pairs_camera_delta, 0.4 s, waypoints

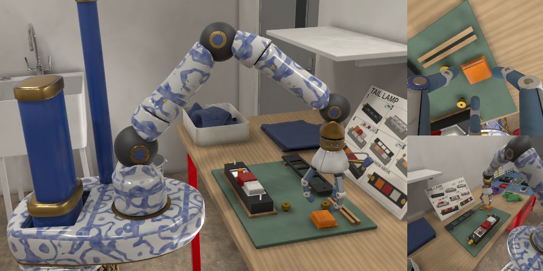R 326 167 1176, 3 93 37, -70 28 -65, 63, tips 0 -40 147, 35 20 147, -34 20 147. Base. Camera 676, -3 -93 -36

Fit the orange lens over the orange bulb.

position x=-4 y=+3 z=+0 rotation rx=-1.0 ry=-24.1 rz=-9.7 grip=+1 thumb thumb_x=+0 thumb_y=+0 thumb_z=+0 index index_x=+1 index_y=+0 index_z=+0 middle middle_x=-1 middle_y=+0 middle_z=+0 | base forward=+0 left=+0 turn_left=+0.0
